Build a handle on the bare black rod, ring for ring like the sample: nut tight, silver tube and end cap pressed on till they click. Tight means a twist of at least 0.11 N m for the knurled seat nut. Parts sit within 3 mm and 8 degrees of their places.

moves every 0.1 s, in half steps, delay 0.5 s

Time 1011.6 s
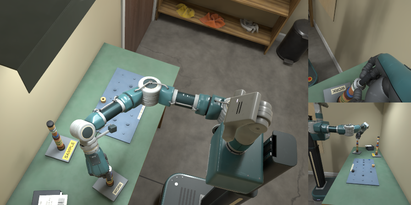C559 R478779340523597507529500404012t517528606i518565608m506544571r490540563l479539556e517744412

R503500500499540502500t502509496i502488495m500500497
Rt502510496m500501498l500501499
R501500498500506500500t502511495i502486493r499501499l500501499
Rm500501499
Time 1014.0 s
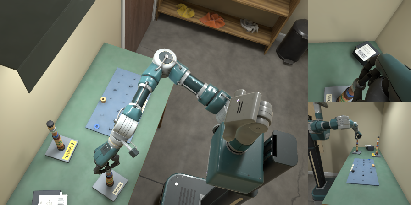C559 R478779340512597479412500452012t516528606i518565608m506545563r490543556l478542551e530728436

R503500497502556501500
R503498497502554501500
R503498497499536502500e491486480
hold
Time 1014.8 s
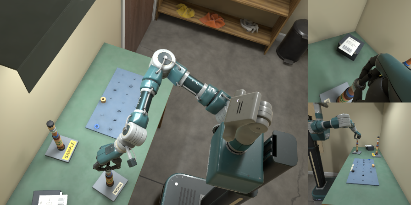C559 R478779340502597477401500490012t516528606i518565609m506545563r490543556l478542551e528725433

R503498497500558500500
R503498497500554500500e480486455
R503498497502536501500
hold
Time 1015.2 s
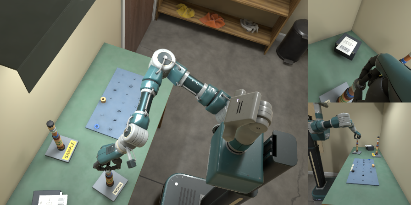C559 R478779340502597476400500494012t516528606i518565609m506545563r490543556l478542551e528724432

hold
hold
R501500498500514500500t504511496
R503500497500530500500
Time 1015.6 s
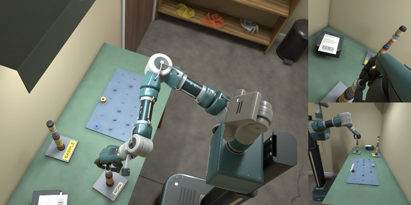C559 R478779339493597477405500531012t515528606i518565609m506545563r490543556l478542551e524722424

R501500496500538500500
R501500496500534500500
R501500496500522500500
Rt506512495
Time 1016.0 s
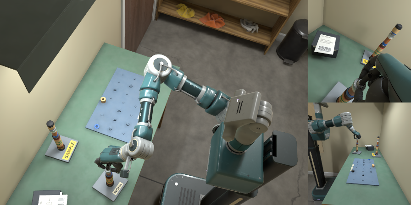C559 R478779340492597478406500534012t515528606i518565609m506545563r490543556l478542551e523721422

hold
hold
Rt503506498i501493497
Rt499500500i500499500
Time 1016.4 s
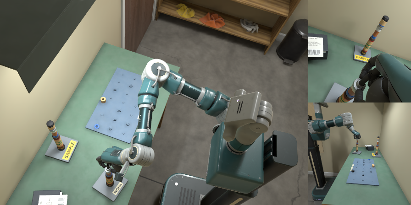C559 R478779340487597480417500555012t514528607i518565609m506545563r490543556l478542551e521721416

Rt500499500i500501500
Rt500498500i500502500
Rt500497500i500503500
R501500498t500496500i500503500
Rt501496500i499505499m500499504r500498503l500499503
Rt502498500m500499506r500497504
Rt502499500i499502499m500500506r500498507l501498506
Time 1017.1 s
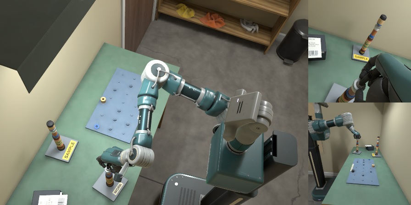C559 R478779340486597480418500557012t513528607i518565609m506545563r490543556l478542551e520721415

Rt502500500m500500506l500499504
Rm500500505r500500504l500500503
Rm500499504r500500502l500500502
Rm500500502r500500502
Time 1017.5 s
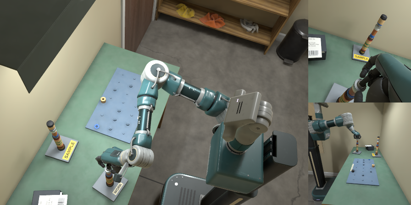C559 R478779339486597480418500557018t514523607i518569609m506545564r490543557l478541551e520721415

hold
Rm500500501r500500501l501500501
R507496504
R513490513e508488515
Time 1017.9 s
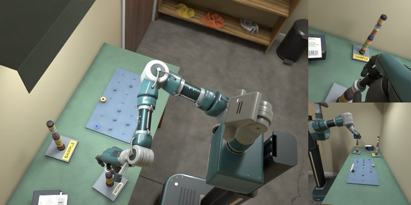C559 R478779339486597480418500557020t516523607i517571608m506544572r490540564l478540557e520721415

R521486531t500499500i500501500l500499501
R528484547
R520502561500496500500
R495530571500492500500
R474554578501490498500e534536578
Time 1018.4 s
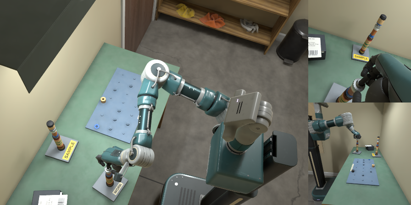C559 R479779340486597480418500557020t516523607i517571608m506543574r490540566l479540559e520721415

R467562580501488498500e538536573
R466564578500486500500e540540567
R469564578500486500500e543540564
R469564578500488500500e544538560
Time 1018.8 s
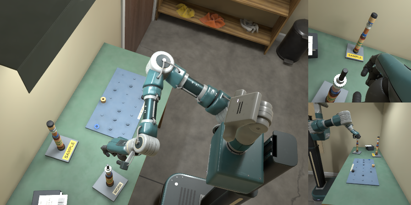C559 R482778351486597480417500555021t516522607i517572608m506543574r490540566l479539560e525719425

R467562577500488500500e540536549
R466562578499488502500e539536543
R466562578499488502500e539532541
R467564580500488500500
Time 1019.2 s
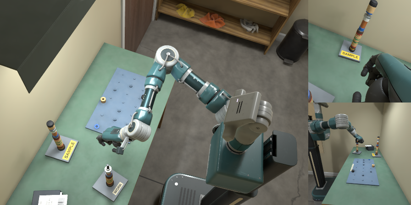C559 R475791368489597479412500547021t516522607i517572608m506543574r490540566l479539560e533727440

R466564578500488500500
R468564575500488500500
R471558569499490502500
R477548556500492503500
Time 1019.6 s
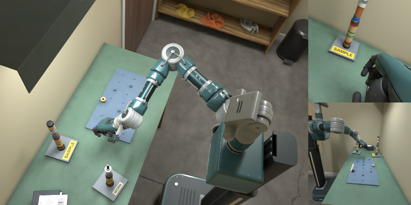C559 R468804385491597478408501539021t516522607i517572608m506543574r490540566l479539560e541734450

R482536540502494501500
R492520522502496501500
R496506507
hold
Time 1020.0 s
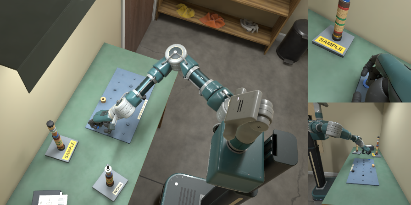C559 R461818402494597477405501531021t516522607i517572608m506543574r490540566l479539560e547741456

R501498498500500500500
hold
hold
hold
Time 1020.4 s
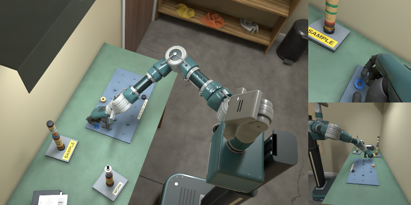C559 R458825409494597477404500527021t516522607i517572608m506543574r490540566l479539560e548744456

R500500497497500500500
R500502497496500502500
R500504500496500502500
R501504498496500502500
R501502498
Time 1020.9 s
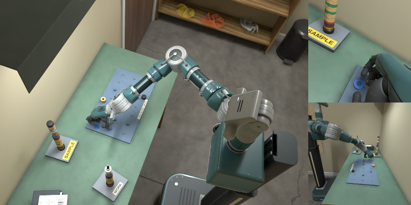C559 R458824409494597476404500527021t516522607i517572608m506543574r490540566l479539560e548744456

R501502498497500500500
R500502500496500502500
R500504500496500502500
R501502498496500502500
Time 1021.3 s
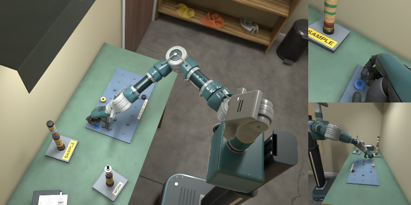C559 R458825410493596474404500527021t516522607i517572608m506543574r490540566l479539560e549745457

R501502498496500502500
R501504498
R500504500497500500500
R498502499496500502500
